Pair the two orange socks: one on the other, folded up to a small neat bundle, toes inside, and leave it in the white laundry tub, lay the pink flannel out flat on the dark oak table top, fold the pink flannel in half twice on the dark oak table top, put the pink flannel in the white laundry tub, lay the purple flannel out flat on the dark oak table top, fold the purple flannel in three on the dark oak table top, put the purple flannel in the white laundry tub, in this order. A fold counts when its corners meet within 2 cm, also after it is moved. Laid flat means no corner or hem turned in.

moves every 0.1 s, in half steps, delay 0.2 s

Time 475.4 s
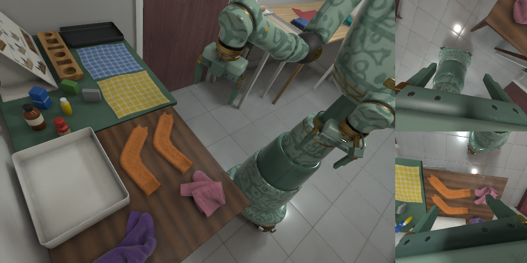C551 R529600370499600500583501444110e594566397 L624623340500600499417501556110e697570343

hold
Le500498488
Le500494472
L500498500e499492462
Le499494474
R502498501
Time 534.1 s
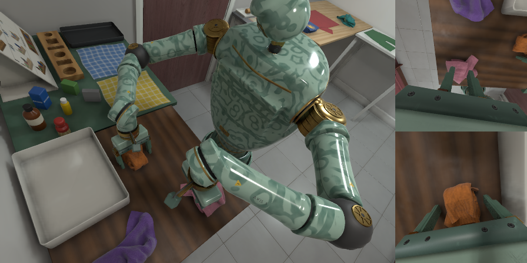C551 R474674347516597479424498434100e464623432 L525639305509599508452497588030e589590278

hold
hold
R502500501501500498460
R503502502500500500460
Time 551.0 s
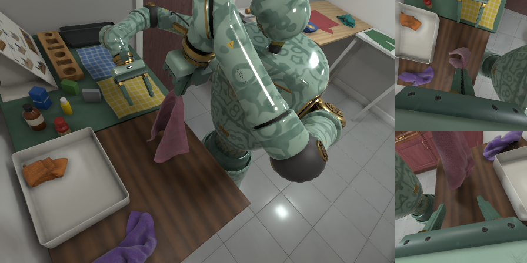C551 R474635385548564440422501438074e470608486 L504589352486598517578500562003e560571301

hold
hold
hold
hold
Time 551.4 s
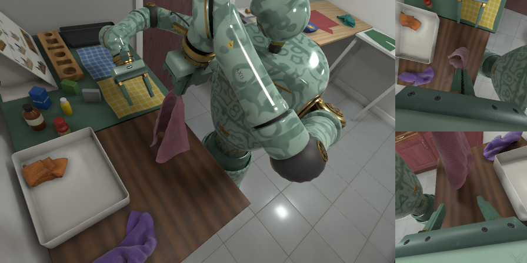C551 R474635385548564440422501438074e470608486 L504589352486598517578500562003e560571301

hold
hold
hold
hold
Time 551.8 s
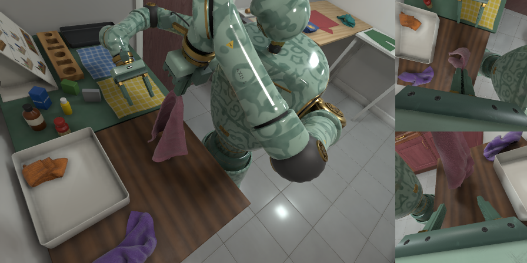C551 R474635385548564440422501438074e470608486 L504589352486598517578500562003e560571301

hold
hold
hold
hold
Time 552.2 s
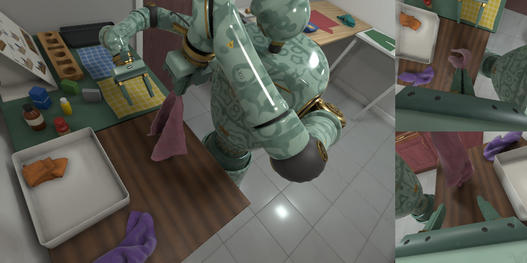C551 R474635385548564440422501438074e470608486 L504589352486598517578500562003e560571301

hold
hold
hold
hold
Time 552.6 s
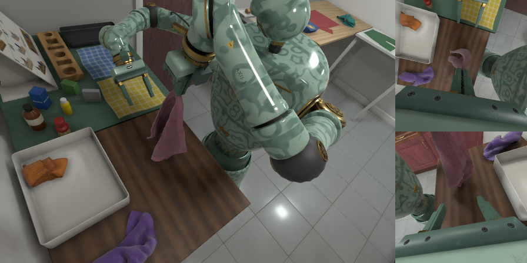C551 R474635385548564440422501438074e470608486 L504589352486598517578500562003e560571301

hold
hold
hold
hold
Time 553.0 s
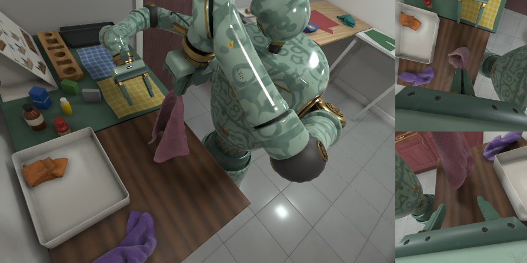C551 R474635385548564440422501438074e470608486 L504589352486598517578500562003e560571301

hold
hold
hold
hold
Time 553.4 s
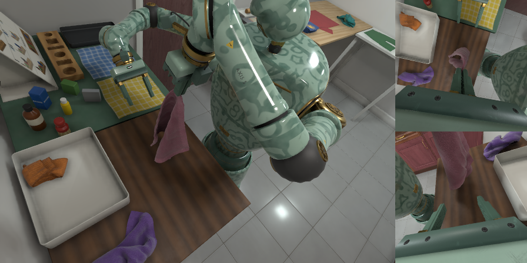C551 R474635385548564440422501438074e470608486 L504589352486598517578500562003e560571301

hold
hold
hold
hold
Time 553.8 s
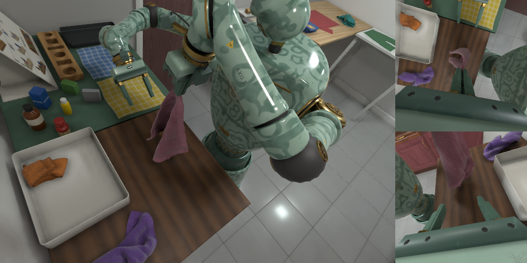C551 R474635385548564440422501438074e470608486 L504589352486598517578500562003e560571301

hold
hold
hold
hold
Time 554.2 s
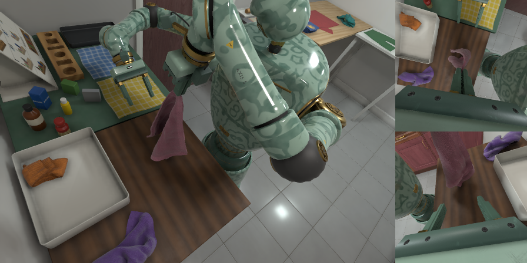C551 R474635385548564440422501438074e470608486 L504589352486598517578500562003e560571301

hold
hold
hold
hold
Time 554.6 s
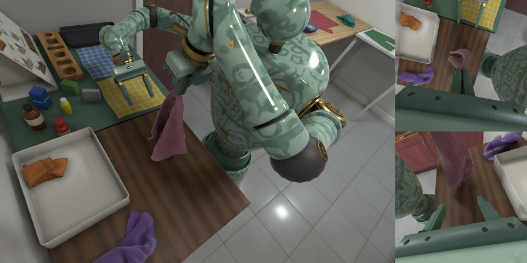C551 R474635385548564440422501438074e470608486 L504589352486598517578500562003e560571301

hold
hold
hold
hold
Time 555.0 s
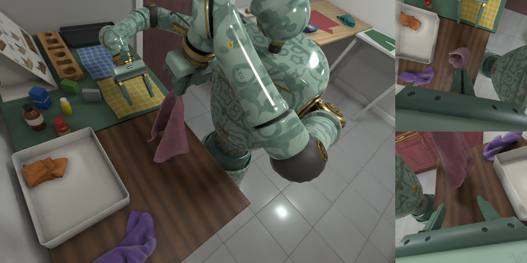C551 R474635385548564440422501438074e470608486 L504589352486598517578500562003e560571301

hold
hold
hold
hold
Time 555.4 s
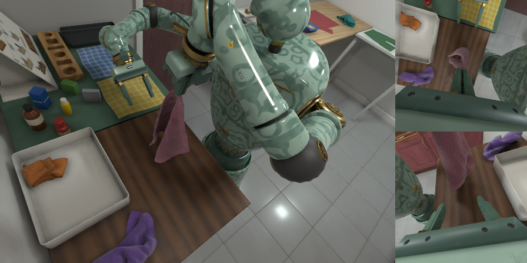C551 R474635385548564440422501438074e470608486 L504589352486598517578500562003e560571301

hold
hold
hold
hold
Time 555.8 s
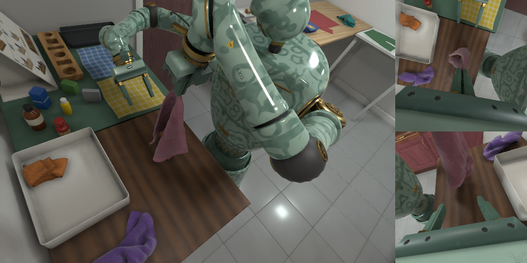C551 R474635385548564440422501438074e470608486 L504589352486598517578500562003e560571301

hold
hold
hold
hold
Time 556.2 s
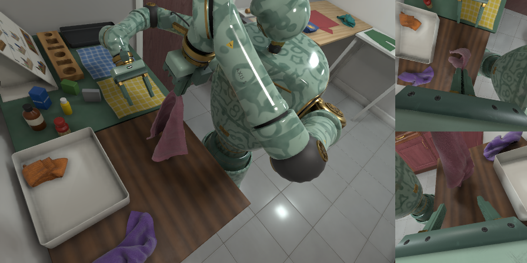C551 R474635385548564440422501438074e470608486 L504589352486598517578500562003e560571301

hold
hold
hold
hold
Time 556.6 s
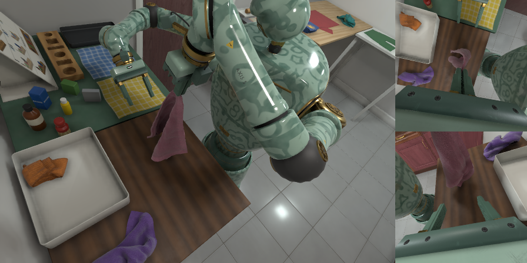C551 R474635385548564440422501438074e470608486 L504589352486598517578500562003e560571301

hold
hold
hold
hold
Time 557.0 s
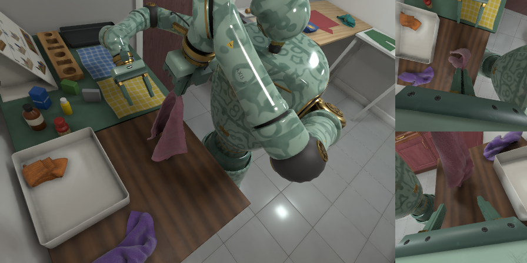C551 R474635385548564440422501438074e470608486 L504589352486598517578500562003e560571301

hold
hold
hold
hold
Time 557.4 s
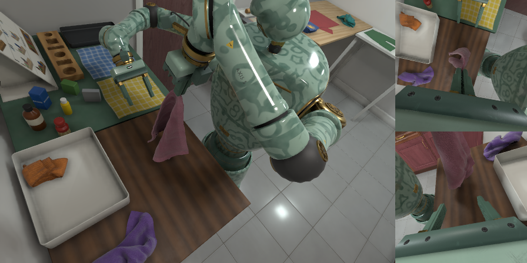C551 R474635385548564440422501438074e470608486 L504589352486598517578500562003e560571301

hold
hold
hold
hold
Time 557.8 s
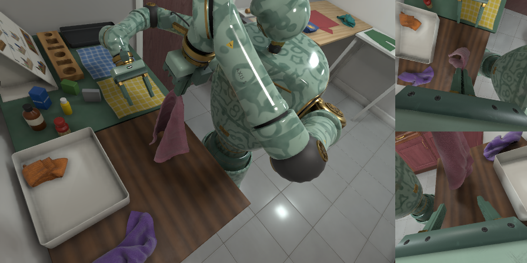C551 R474635385548564440422501438074e470608486 L504589352486598517578500562003e560571301

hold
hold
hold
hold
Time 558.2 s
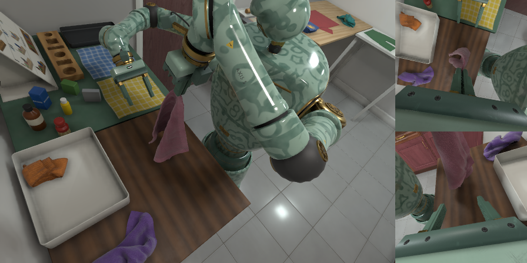C551 R474635385548564440422501438074e470608486 L504589352486598517578500562003e560571301

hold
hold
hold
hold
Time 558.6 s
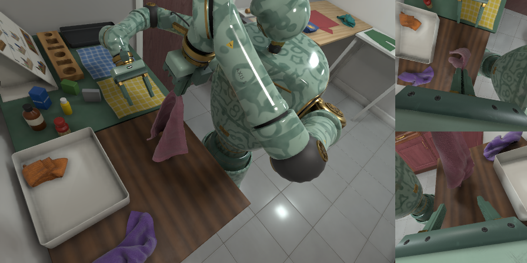C551 R474635385548564440422501438074e470608486 L504589352486598517578500562003e560571301

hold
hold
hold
R503500499500500500477 L500498500499504502500
R505500499500498500500 L500498500499510502500
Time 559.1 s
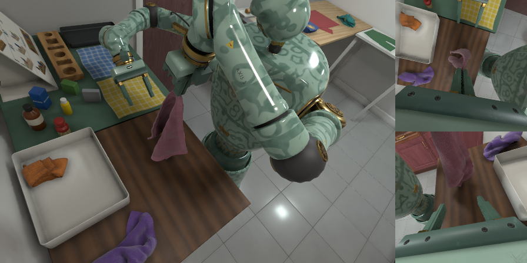C551 R474635385548564440422501438074e470608486 L504589352486598517578500562003e560571301

R508500498 L502498501498520503500
R509500496500496500500 L502498501495528504500
R513500494498494499500 L502500501494538506500
R516500493498492499500 L502500501495546509500e498506499
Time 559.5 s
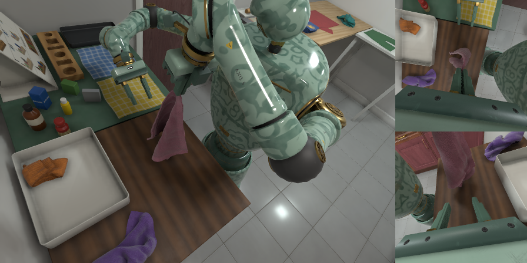C551 R476635384549564441423501436051e470609486 L503589351487598517586503551003e559572301

R518500492498492499500 L502500501494552510500e504496498
R521498492498492499500 L503498499491556511500e502492501
R523500493498492499500 L502498501491560511500
R521502492498492499500 L500498500491560511500e497506501
